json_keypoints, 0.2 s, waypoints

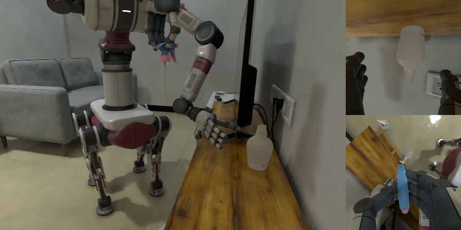R 618 -13 429, -2 0 -100, -97 -26 2, 9, tips 0 -14 144, 23 12 146, 0 12 146, -23 12 146. L 661 240 109, 88 35 -31, -36 93 1, 126, tips 0 76 145, 23 -74 147, 0 -74 147, -23 -74 146. Camera 1196 -312 404, -83 47 -28, 49 87 0
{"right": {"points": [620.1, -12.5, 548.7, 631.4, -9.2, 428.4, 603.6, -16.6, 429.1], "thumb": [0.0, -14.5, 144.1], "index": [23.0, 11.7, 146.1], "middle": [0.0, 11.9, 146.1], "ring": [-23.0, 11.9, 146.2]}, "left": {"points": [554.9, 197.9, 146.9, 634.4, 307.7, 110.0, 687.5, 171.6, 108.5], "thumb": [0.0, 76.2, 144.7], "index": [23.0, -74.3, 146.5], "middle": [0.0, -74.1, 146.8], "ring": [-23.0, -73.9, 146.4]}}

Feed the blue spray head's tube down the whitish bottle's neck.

{"right": {"points": [620.0, -12.5, 552.1, 627.2, -10.2, 431.9, 607.8, -15.4, 432.3], "thumb": [0.0, 6.7, 133.5], "index": [23.0, 0.9, 141.6], "middle": [0.0, 1.1, 141.7], "ring": [-23.0, 1.1, 141.7]}, "left": {"points": [568.2, 203.0, 140.3, 639.5, 318.1, 102.9, 702.4, 186.2, 102.2], "thumb": [0.0, 76.0, 144.8], "index": [23.0, -73.2, 146.7], "middle": [0.0, -73.7, 146.6], "ring": [-23.0, -73.6, 146.9]}}
